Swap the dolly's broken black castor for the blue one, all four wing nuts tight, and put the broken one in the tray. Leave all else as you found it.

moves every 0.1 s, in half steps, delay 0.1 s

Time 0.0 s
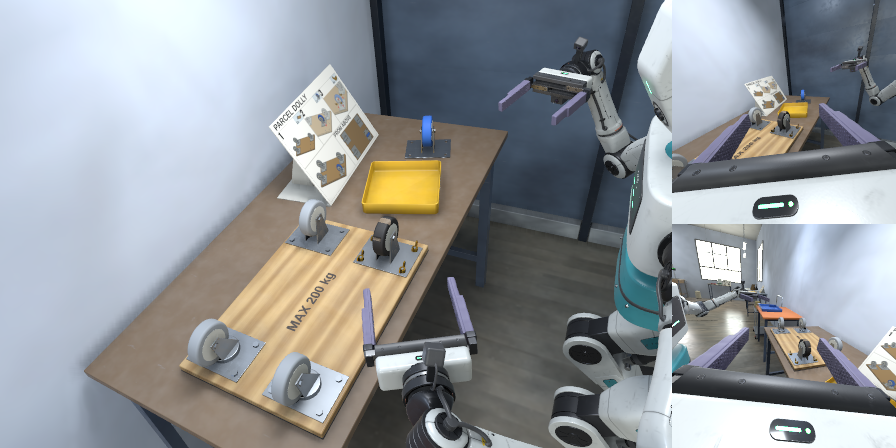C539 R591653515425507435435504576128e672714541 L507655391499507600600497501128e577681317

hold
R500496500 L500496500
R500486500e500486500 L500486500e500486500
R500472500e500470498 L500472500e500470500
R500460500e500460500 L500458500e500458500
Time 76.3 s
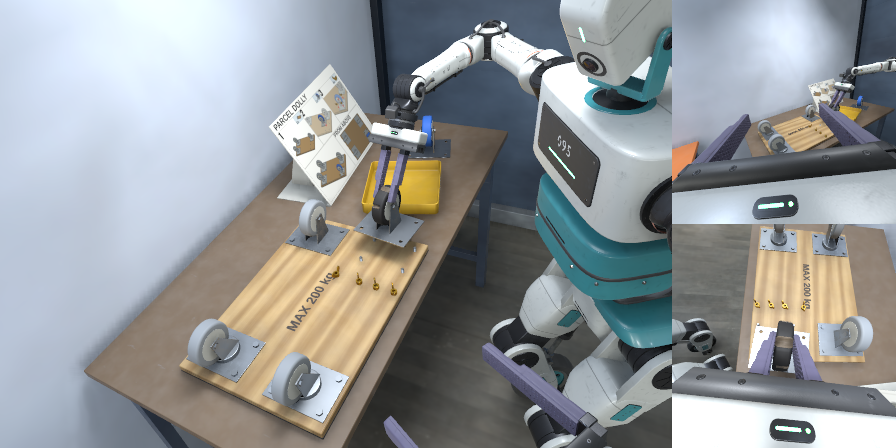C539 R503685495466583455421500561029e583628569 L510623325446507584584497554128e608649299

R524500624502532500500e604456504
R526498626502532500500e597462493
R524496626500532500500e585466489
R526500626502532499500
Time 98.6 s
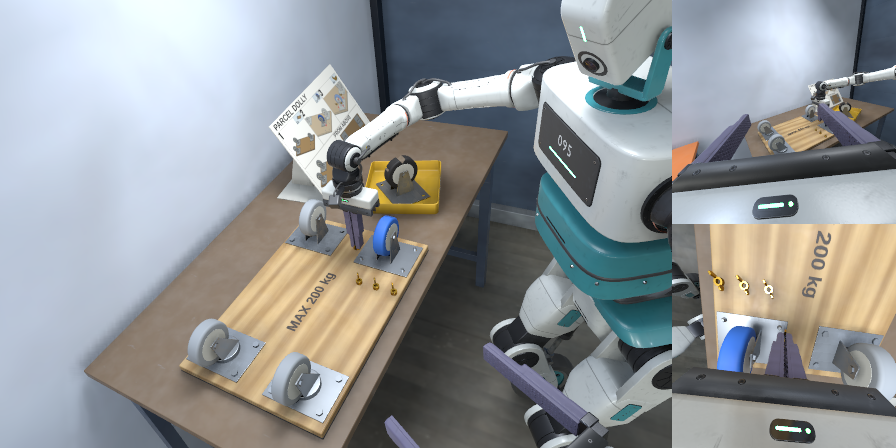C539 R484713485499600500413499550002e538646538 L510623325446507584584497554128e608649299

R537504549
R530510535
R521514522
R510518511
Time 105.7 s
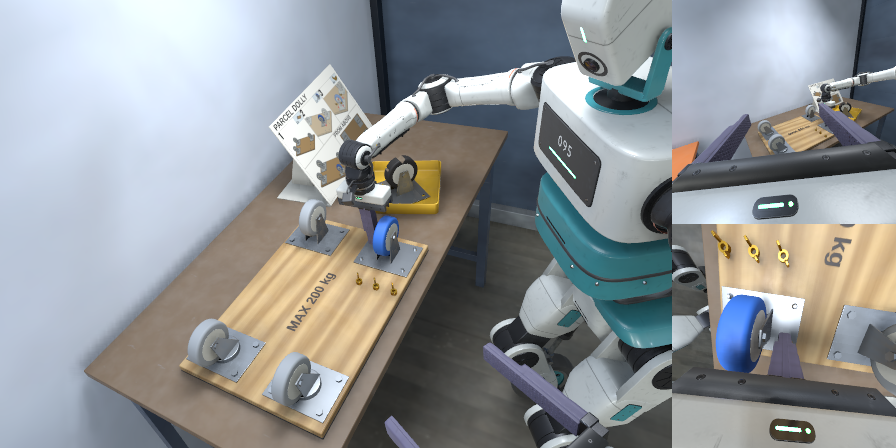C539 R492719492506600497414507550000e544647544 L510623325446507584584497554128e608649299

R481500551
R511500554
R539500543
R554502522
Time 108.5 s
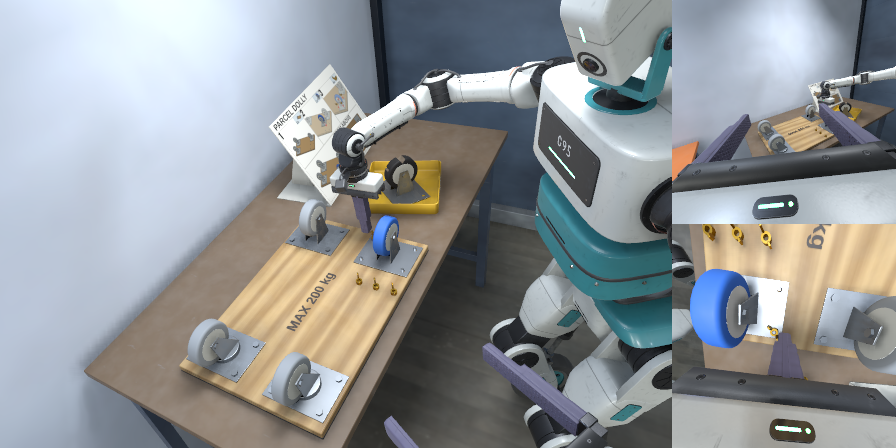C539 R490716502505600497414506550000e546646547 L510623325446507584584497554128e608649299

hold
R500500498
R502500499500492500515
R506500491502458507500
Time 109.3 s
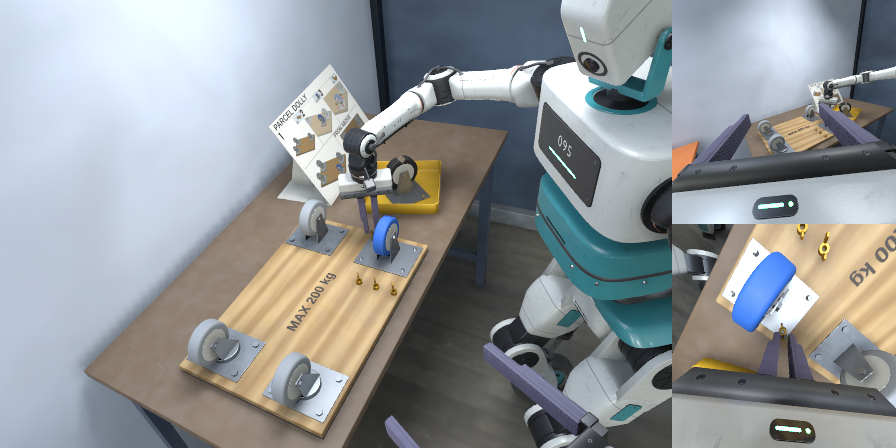C539 R493716499500600500400500493015e548645549 L510623325446507584584497554128e608649299

R503524495
R500524498
R500514500500500500500
hold
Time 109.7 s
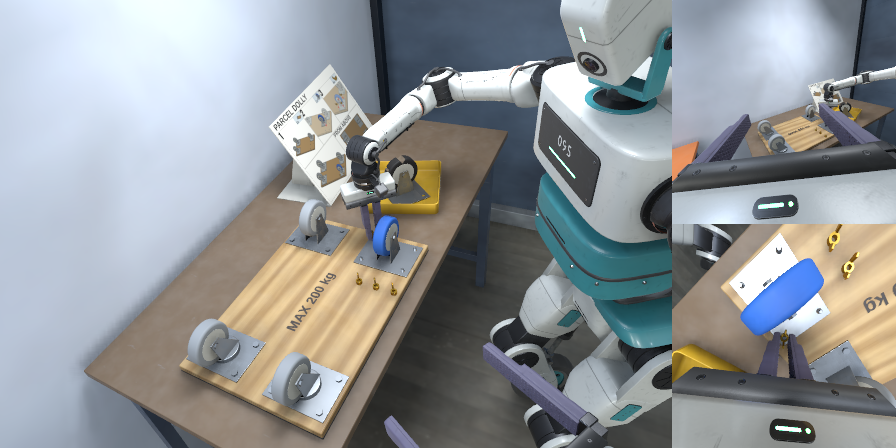C539 R494720497500600500403500476015e548645549 L510623325446507584584497554128e608649299

R500502500
hold
hold
R500500500500500500485
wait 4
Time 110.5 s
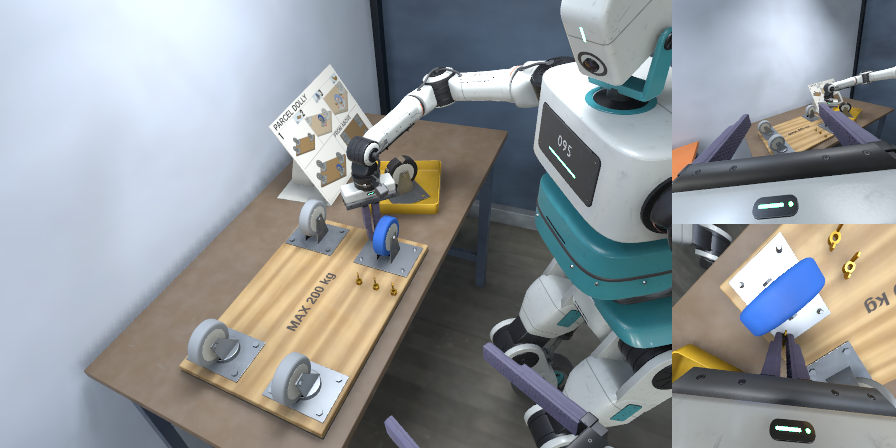C539 R493720497500600500403500476003e548645549 L510623325446507584584497554128e608649299

hold
R502500500500522500500
R502500500500562500500
R502500500500588500500
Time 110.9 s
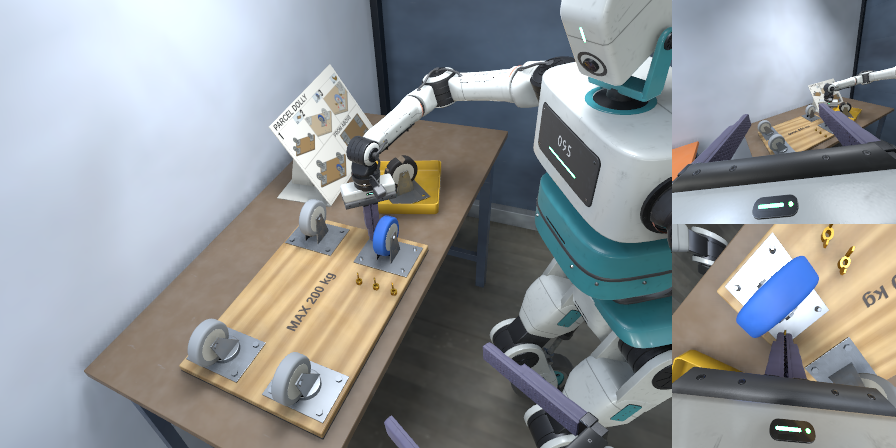C539 R493720497500600500401500488002e548645549 L510623325446507584584497554128e608649299

R502500500500596500500
R502500500500588500500
R502500500500574500500
R502500500500550500500
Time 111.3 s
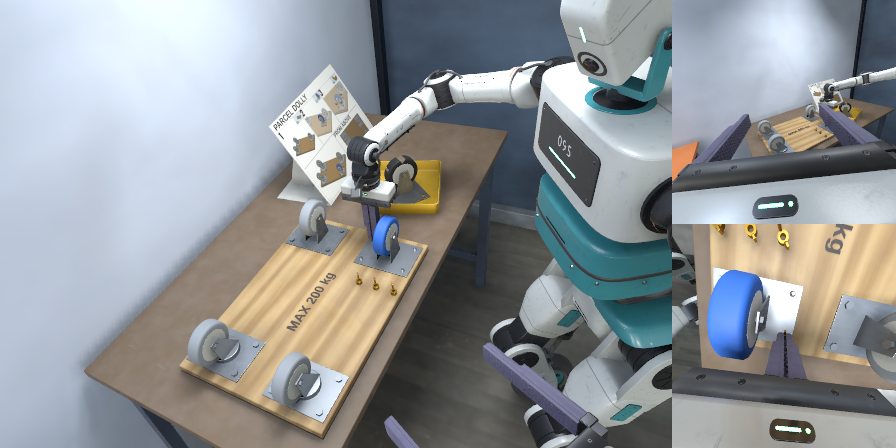C539 R493720497500600500414500551002e548647548 L510623325446507584584497554128e608649299

R502500500500524500500
hold
hold
R502500500498506500512
hold
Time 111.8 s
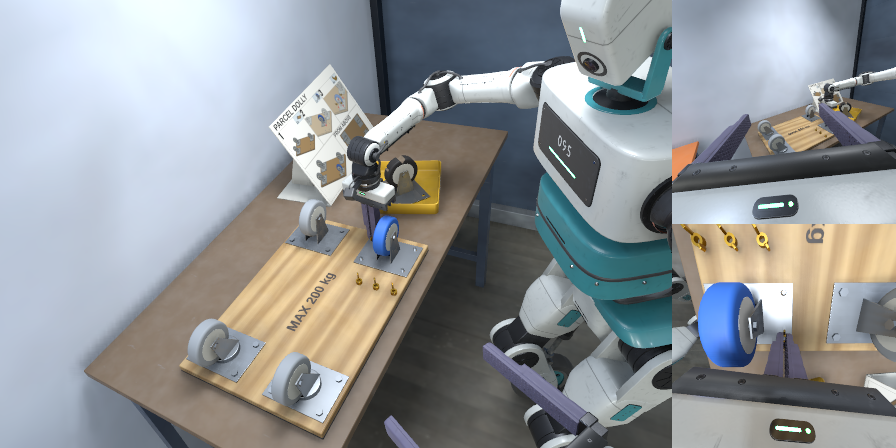C539 R494720497499600500422499562004e548648548 L510623325446507584584497554128e608649299

hold
hold
hold
R498500500500506500500
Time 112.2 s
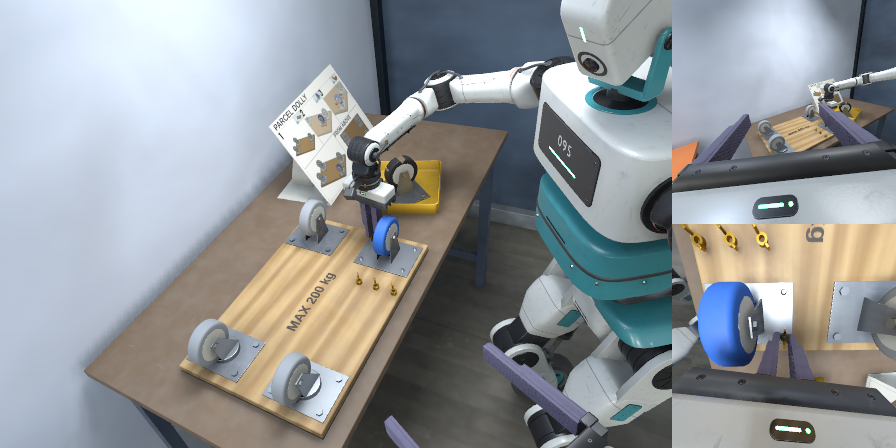C539 R494720498500600500423500563016e549648548 L510623325446507584584497554128e608649299

R498498500
R500484500
R497470495500498500500
R479466476500484500500
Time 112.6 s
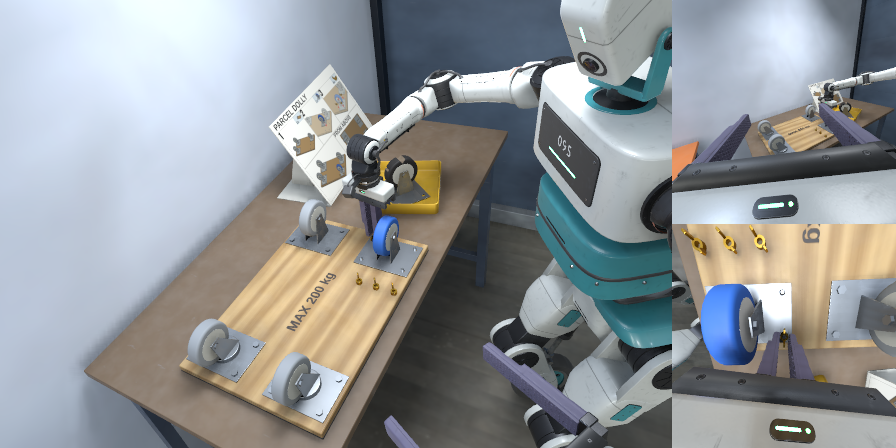C539 R494717497500600500424500564016e548647548 L510623325446507584584497554128e608649299

R458472452500470500500
R451480434500462500500
R452490422500458500500
R464496415500456500500
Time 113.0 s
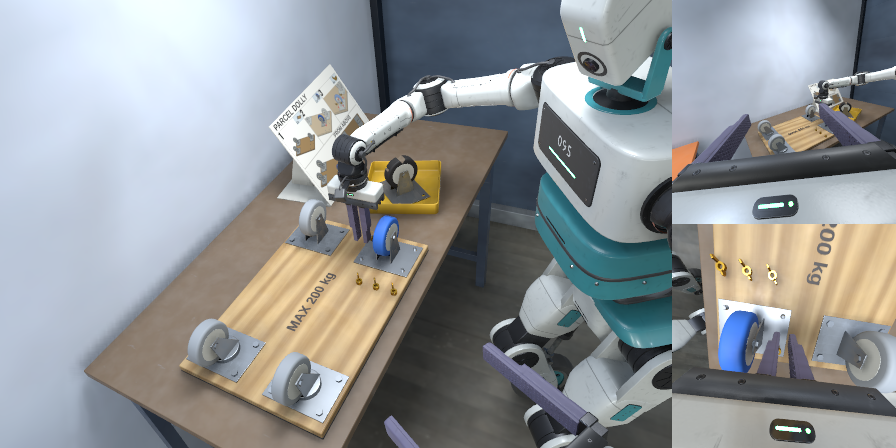C539 R485713486500600500411500545016e540646540 L510623325446507584584497554128e608649299

R479500410500456500500
R506502413500456502500
R533506420500458502500
R544506433500464502500
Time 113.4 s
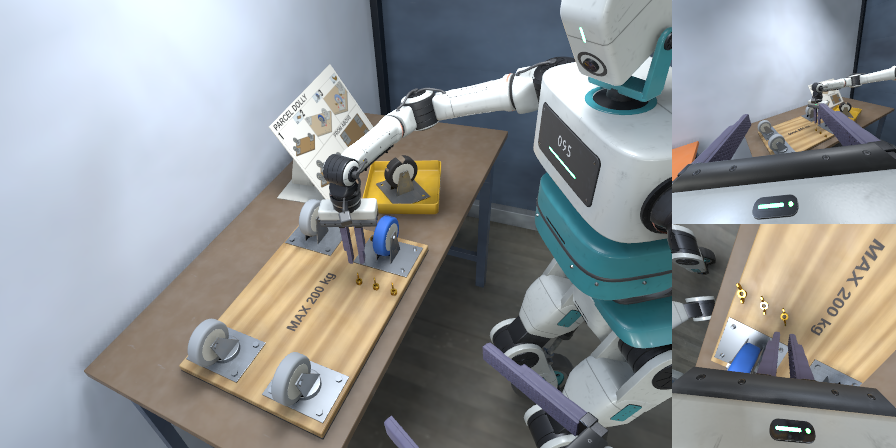C539 R483713467500600500401500513016e531647525 L510623325446507584584497554128e608649299

R542504447500470500500
R532504463500478500500
R521502474498486500500
R512502486498492500500
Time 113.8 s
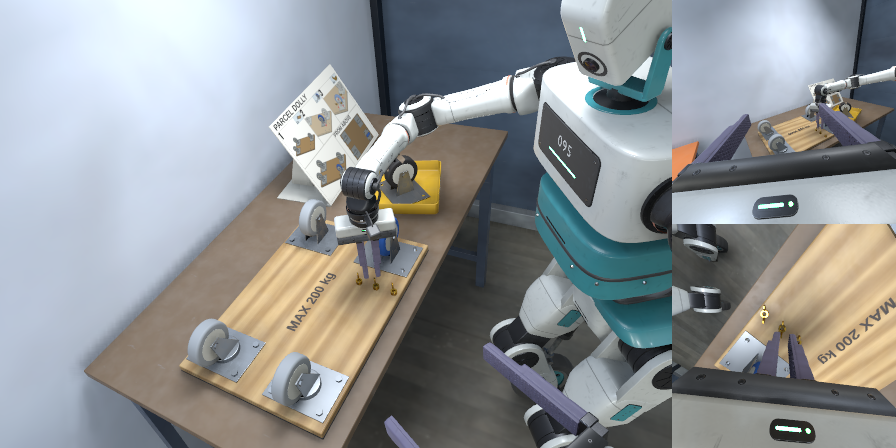C539 R491714456500600500400500493016e529648520 L510623325446507584584497554128e608649299

hold
hold
hold
R500518500500502500500
R500536500
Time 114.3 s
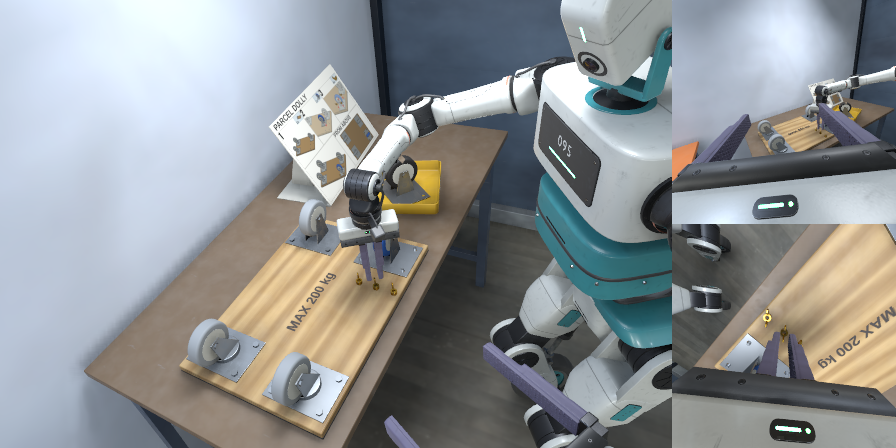C539 R492714455500600500400500490016e529648520 L510623325446507584584497554128e608649299

R502536499
R500526498500502500500
R500514500
hold
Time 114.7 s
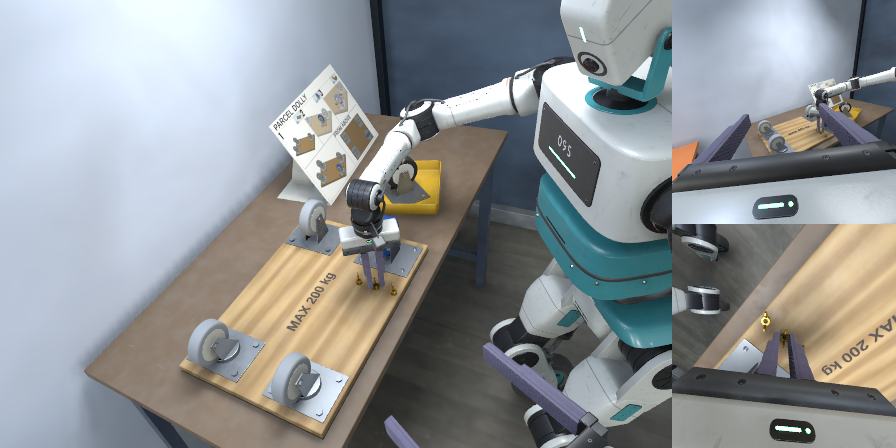C539 R492721455500600500400500492016e530651519 L510623325446507584584497554128e608649299

hold
R500500500500500500484
hold
hold
hold
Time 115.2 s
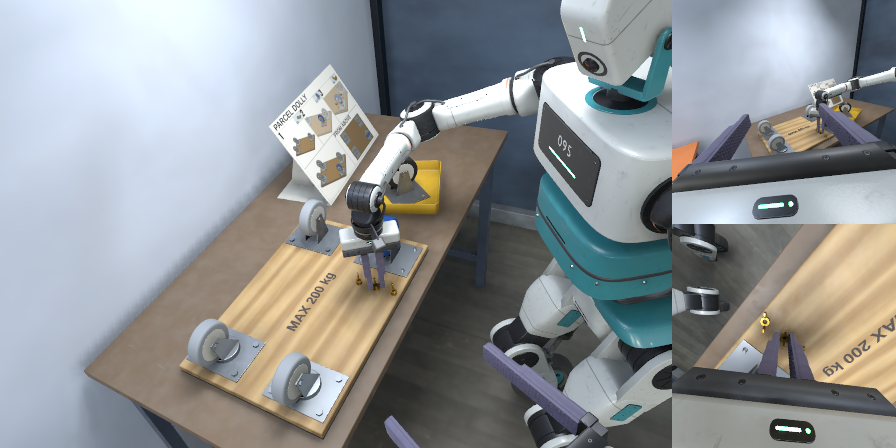C539 R492721455500600500400500492014e530651519 L510623325446507584584497554128e608649299

hold
hold
R500498500
R500484500
R504470501500504500500
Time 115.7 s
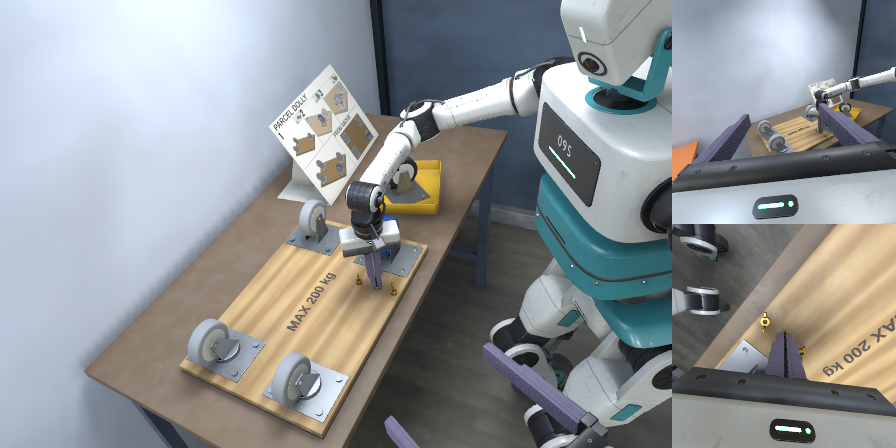C539 R492721455500600500400500492002e530651519 L510623325446507584584497554128e608649299

R532468506500526500500
R559472513500548500500
R565480529500558500500
R558488539500560498500
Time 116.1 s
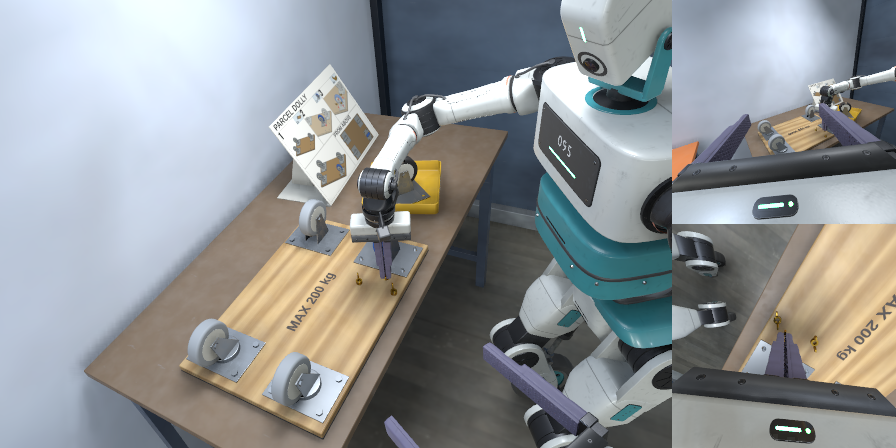C539 R502714458499600500402499522002e533650527 L510623325446507584584497554128e608649299

R545500542500550498500
R529510538500538498500
R515516522500522498500
R504518507
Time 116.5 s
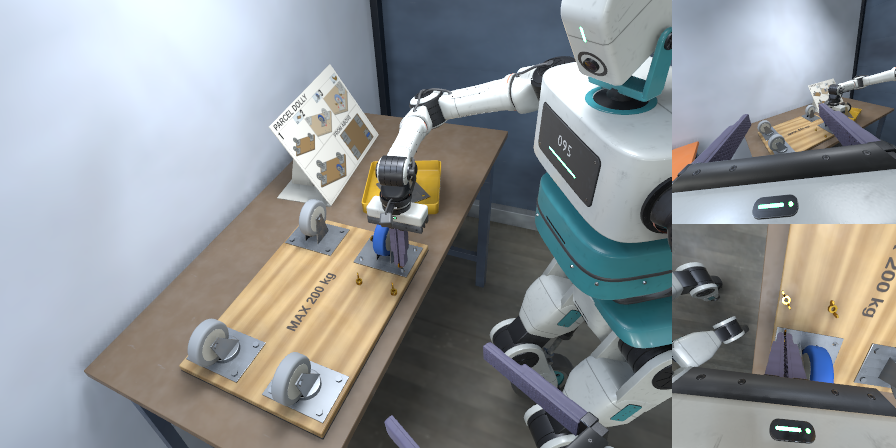C539 R509715465500600500413500549002e538652534 L510623325446507584584497554128e608649299

R500512502
hold
hold
hold
R500504498
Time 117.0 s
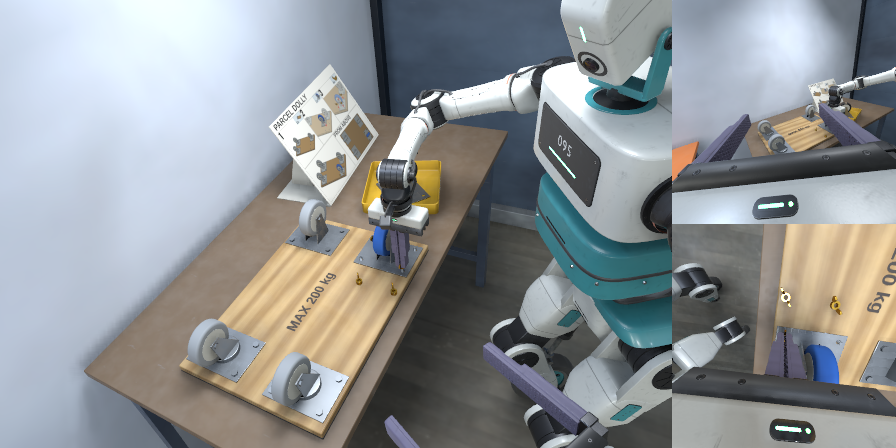C539 R509717466500600500413500549002e538653534 L510623325446507584584497554128e608649299

R500508498
R500510500
R500508500
R500508500
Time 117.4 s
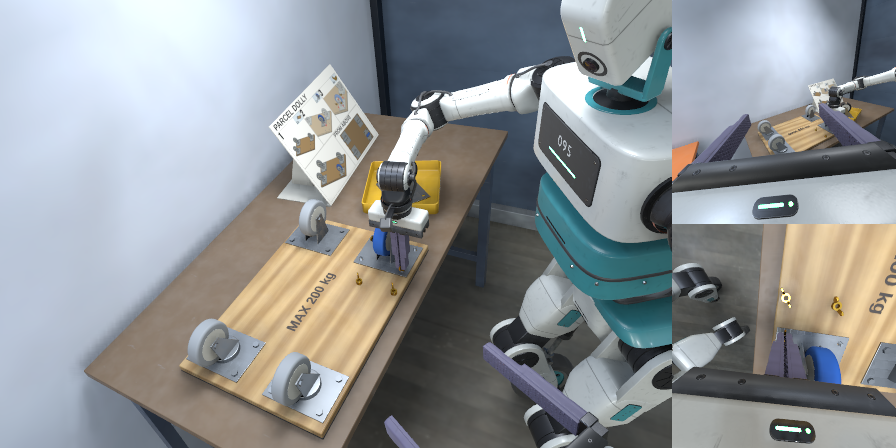C539 R509718466500600500413500549002e539653534 L510623325446507584584497554128e608649299

R500508500500506500500
R500504500498542500500
R500504500500582500500
R500504500500600500500
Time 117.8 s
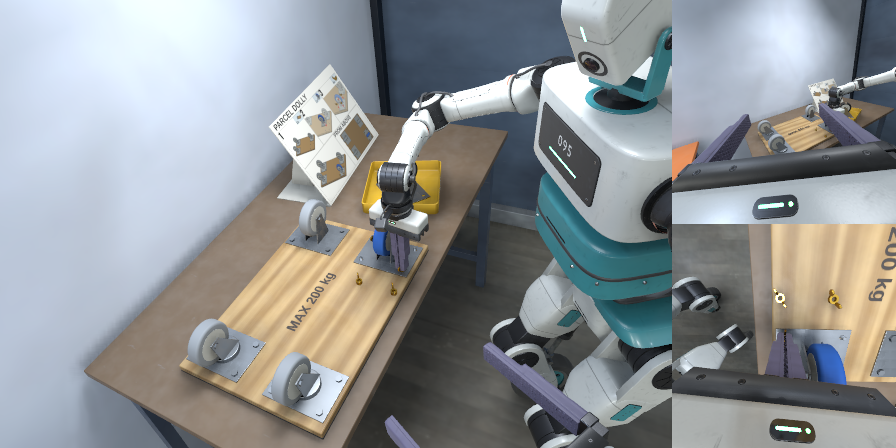C539 R509719466500600500426500567002e539654534 L510623325446507584584497554128e608649299

R500504500500602500500
R500504500500602500500
R500504500500596500500
R500504500500560500500
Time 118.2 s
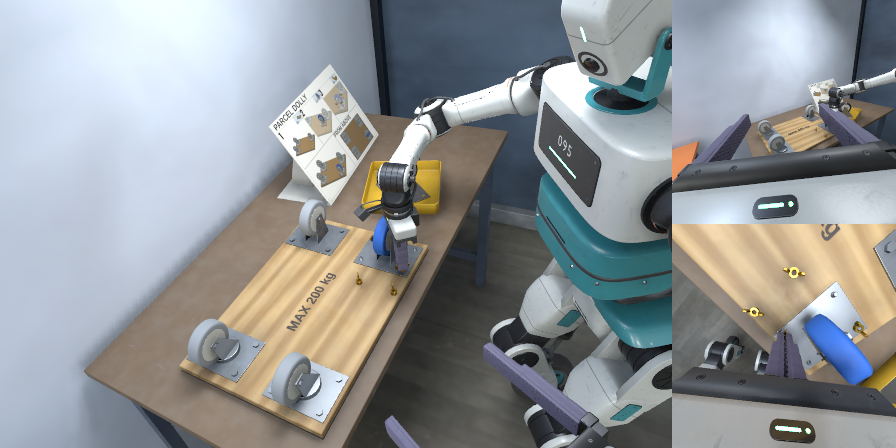C539 R509719466500600500492500600002e540658533 L510623325446507584584497554128e608649299

R500502500500522500500
hold
hold
R500504500500500500510
hold
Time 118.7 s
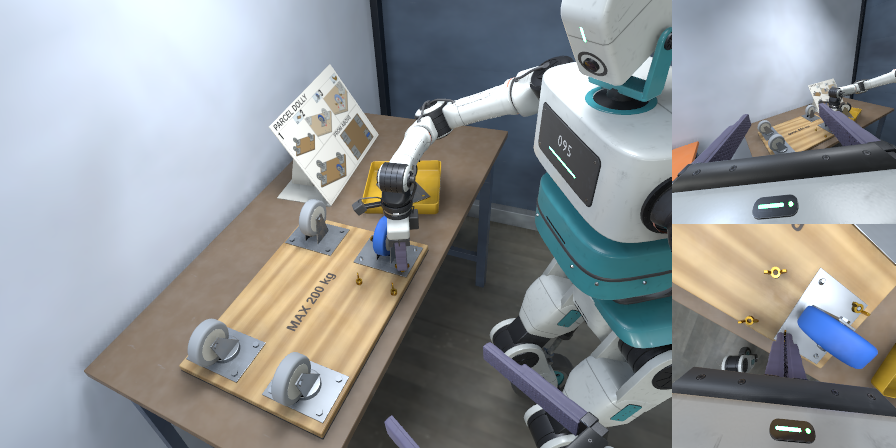C539 R509719466500600500509500600002e541659533 L510623325446507584584497554128e608649299

hold
hold
R501500502
R501486502
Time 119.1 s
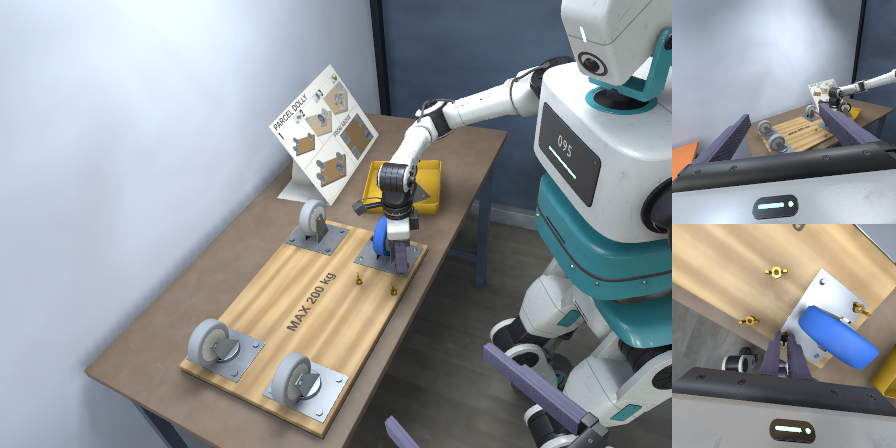C539 R509719465500600500509500600012e541659533 L510623325446507584584497554128e608649299

R500472500500494500500
R500476492501458502500
R501492486503420503500
R502498482503402503500
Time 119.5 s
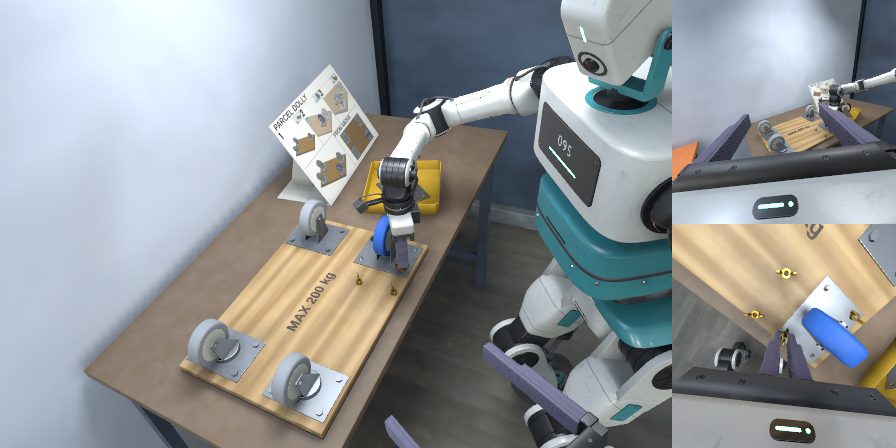C539 R509715465499600501488499599012e540657533 L510623325446507584584497554128e608649299

R503498480503400503500
R503498480505400503500
R502500484508406502500
R501500490504442501500
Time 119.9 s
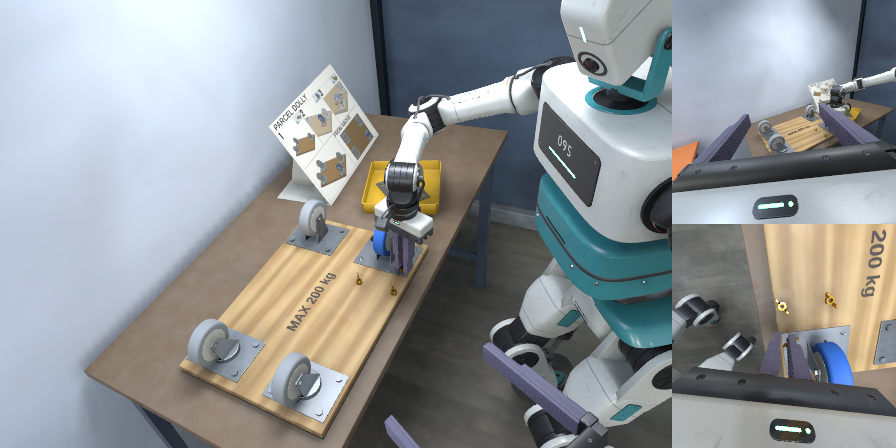C539 R510715460495600503423495564012e536654530 L510623325446507584584497554128e608649299

hold
R500500500500498500500
hold
R498502500500500500487
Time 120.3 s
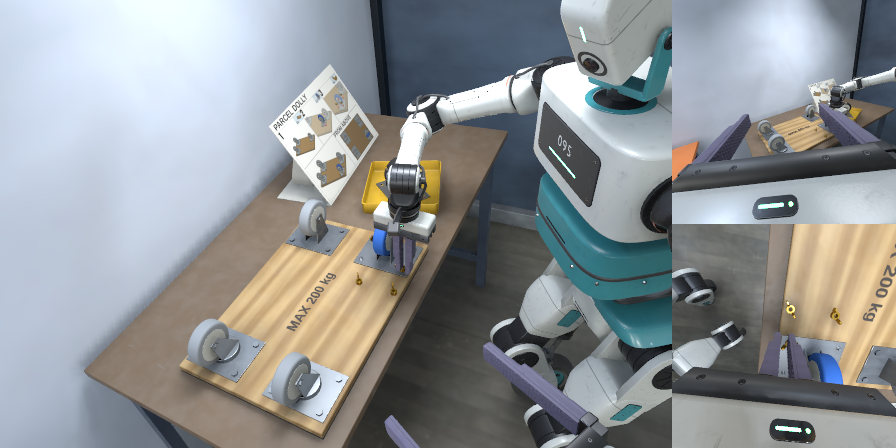C539 R510715460495600503413494550012e535653529 L510623325446507584584497554128e608649299

R491516502
R480528505
R469522517
R465506532
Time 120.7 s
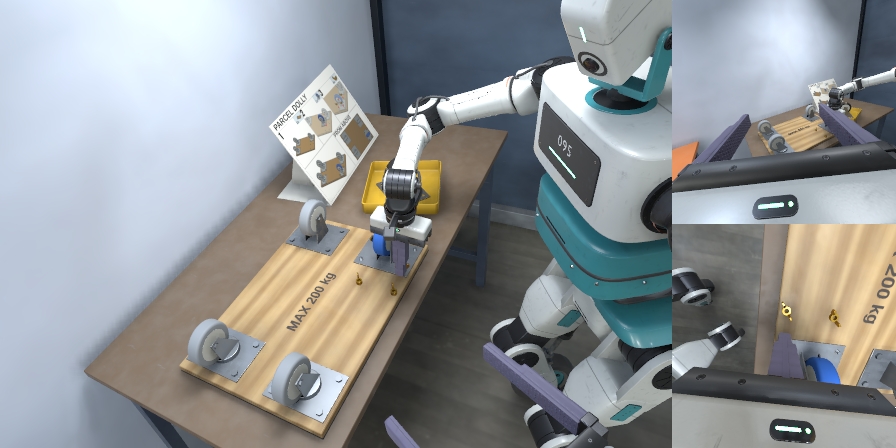C539 R507719461495600503413494549000e535654529 L510623325446507584584497554128e608649299

R482498547
R507500555
R534502544
R554502522
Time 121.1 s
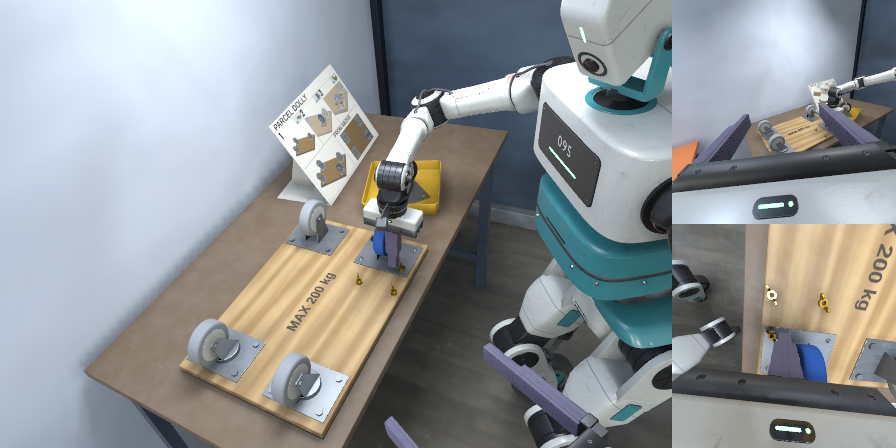C539 R505719470494600503413494550000e539652535 L510623325446507584584497554128e608649299

R554500491e505500505
R544500466e488504483
R520500447
R491500444
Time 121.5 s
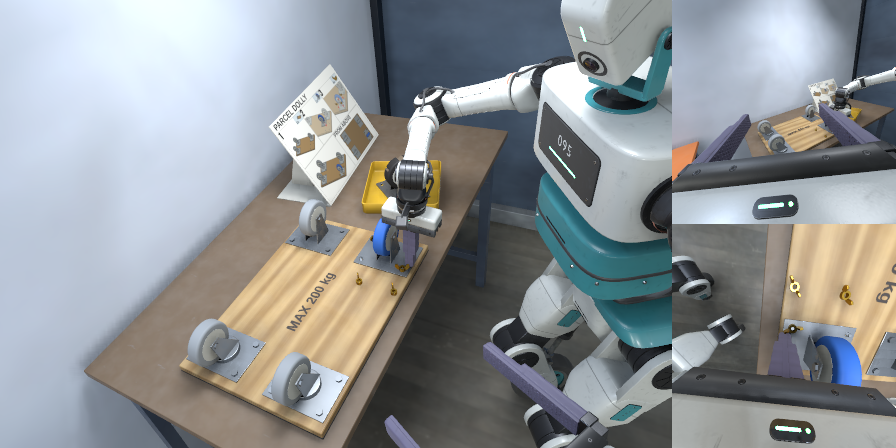C539 R515719467494600503413493550000e541653538 L510623325446507584584497554128e608649299

R465500458
R448500479
R446500511
R454498534
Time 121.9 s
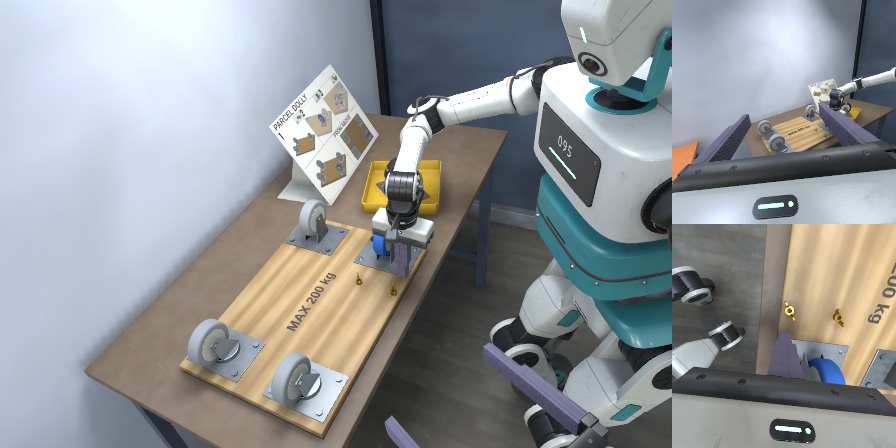C539 R507719460495600503413494549000e535654529 L510623325446507584584497554128e608649299

R480500553
R511502556
R536502544
R552502521
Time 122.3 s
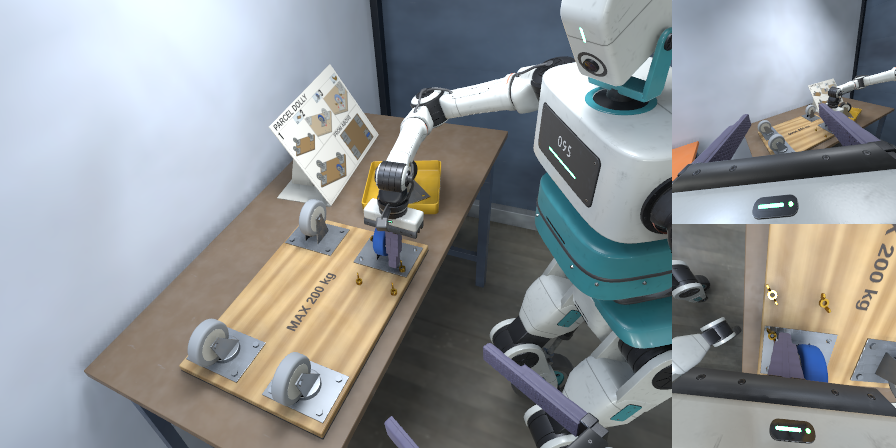C539 R505719470494600503414494550000e539652535 L510623325446507584584497554128e608649299

R554500489
R546502466
R519500449
R491500444
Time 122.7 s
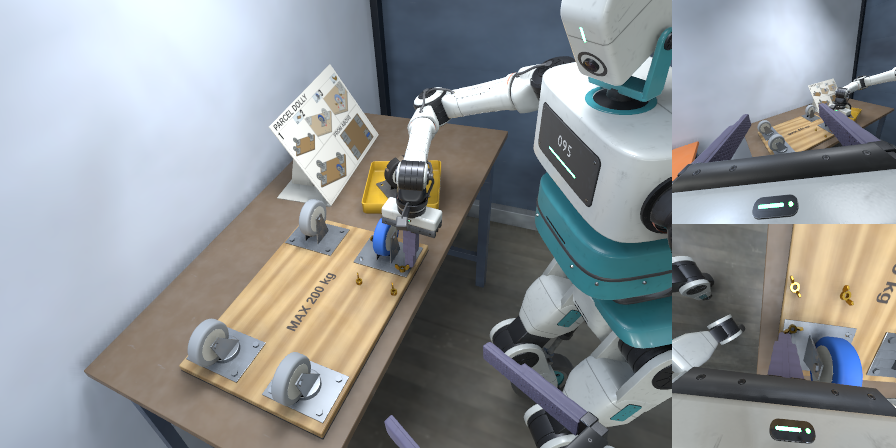C539 R515719467494600503413493550000e541653537 L510623325446507584584497554128e608649299

R463500458
R447500480
R447500513
R456500536
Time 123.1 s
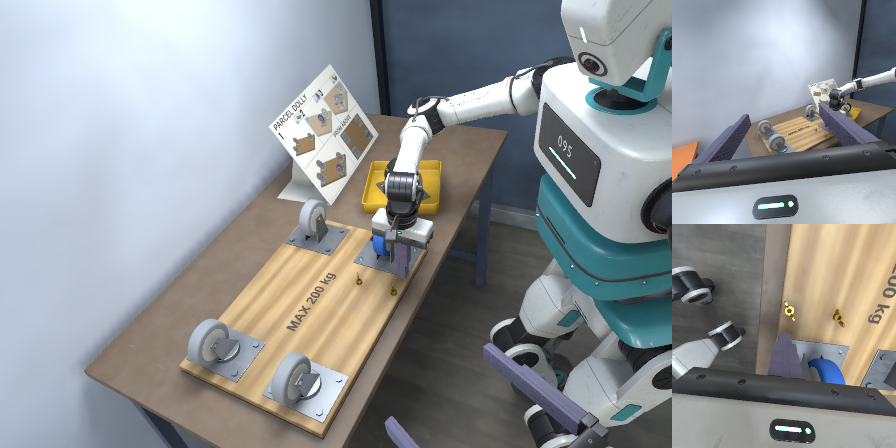C539 R507720460496600503413494549000e536654529 L510623325446507584584497554128e608649299

R480500553
R509500556
R536500544
R555502520
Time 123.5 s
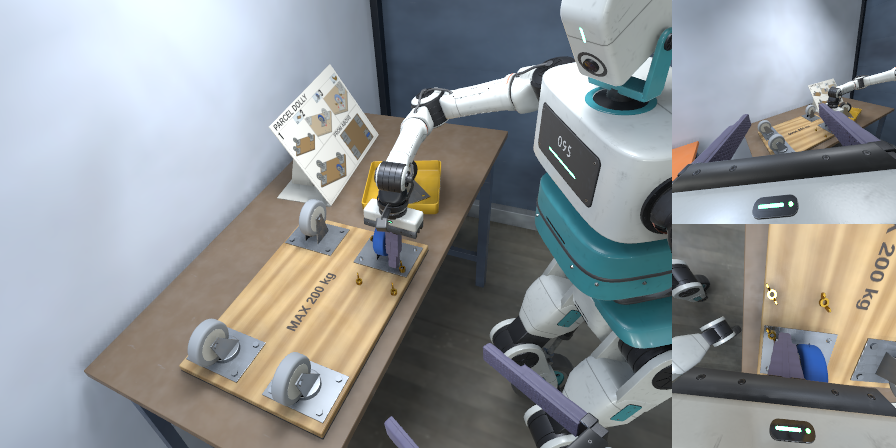C539 R505719471495600503414494550000e539652535 L510623325446507584584497554128e608649299

R553502487
R544502464
R518500447
R489500446
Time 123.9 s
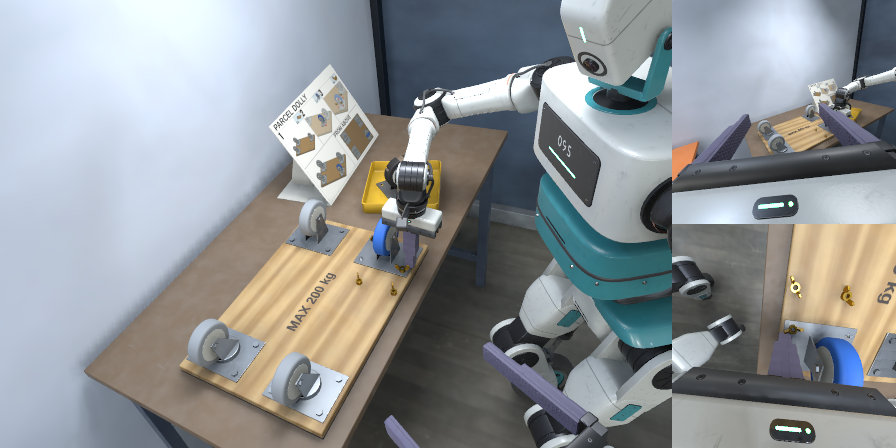C539 R515720466494600503413494550000e541653537 L510623325446507584584497554128e608649299

R463500460
R447500482
R447500513
R456498536
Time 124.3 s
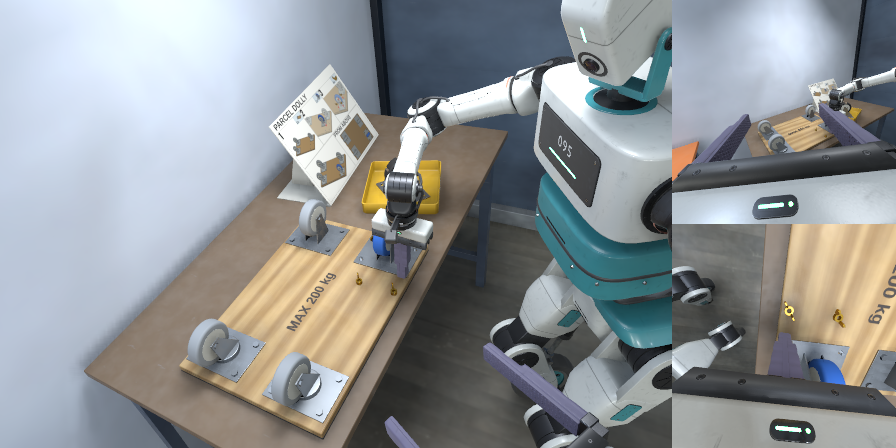C539 R507720460496600503413495550000e536654529 L510623325446507584584497554128e608649299

R482500555
R511500556
R537502542
R553502518
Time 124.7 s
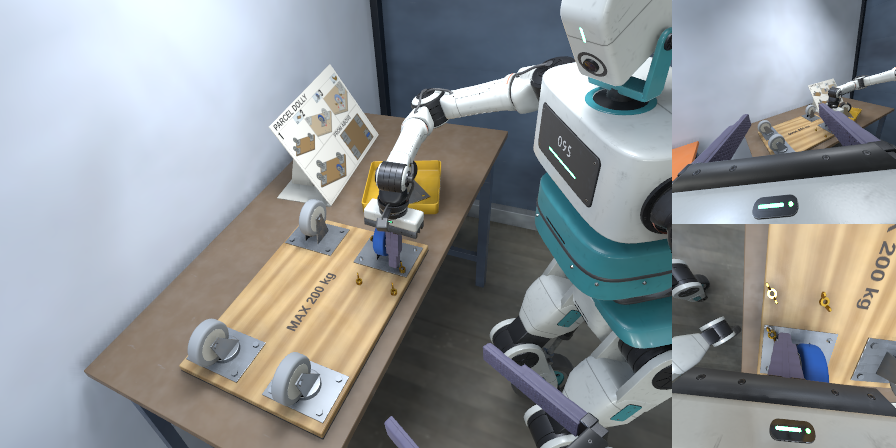C539 R505720471494600503414494550000e539652536 L510623325446507584584497554128e608649299

R553502487
R542498463
R515482448
R490468448
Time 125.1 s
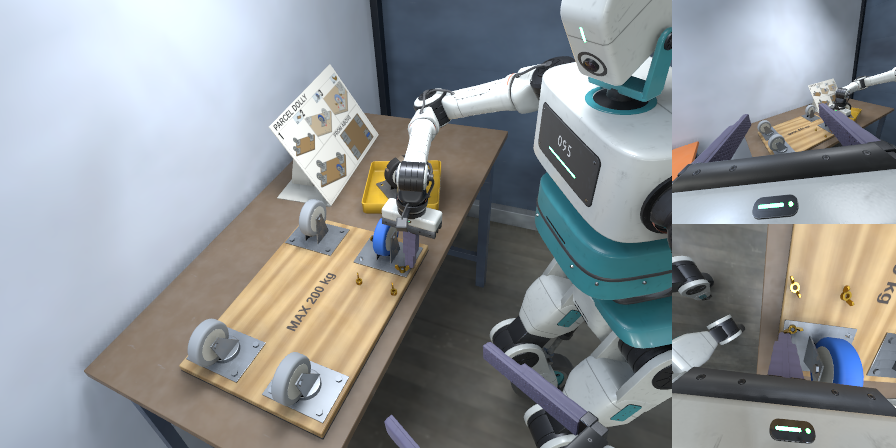C539 R515719467494600503413493550000e541654537 L510623325446507584584497554128e608649299

R484474465
hold
hold
hold
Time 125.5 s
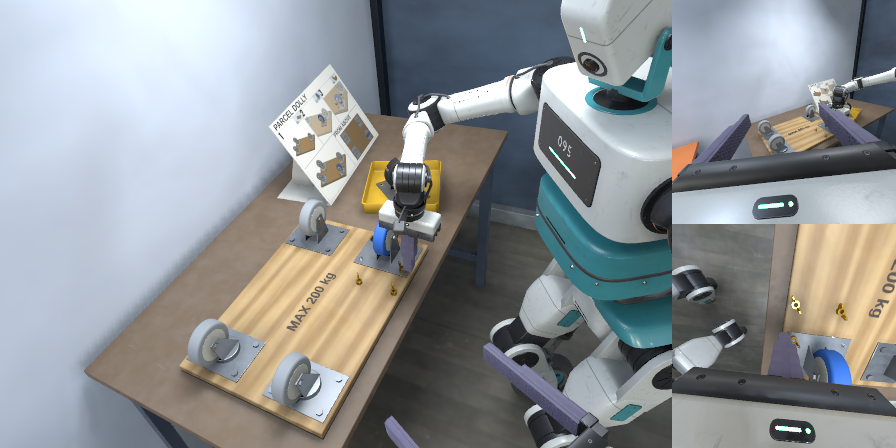C539 R513715461495600503413494550000e536653530 L510623325446507584584497554128e608649299

R497500505498468493521
R493500511495434488500
R488502515496422491500
R488502515499422498500
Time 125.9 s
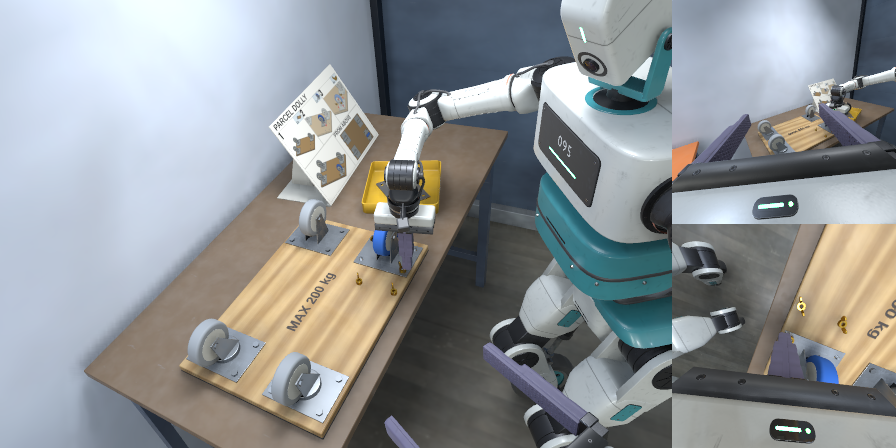C539 R511715463500600500401500513000e537651533 L510623325446507584584497554128e608649299

R488502515500422500500
R488504514500426500500
R492514508500454500500
R497522503
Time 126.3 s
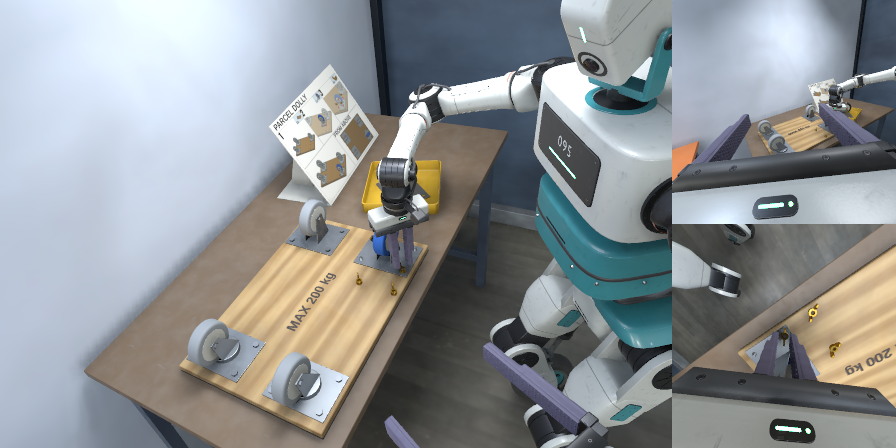C539 R509716466500600500406500466021e537649535 L510623325446507584584497554128e608649299

R500522500500498500500
R502514500
R500506500
hold
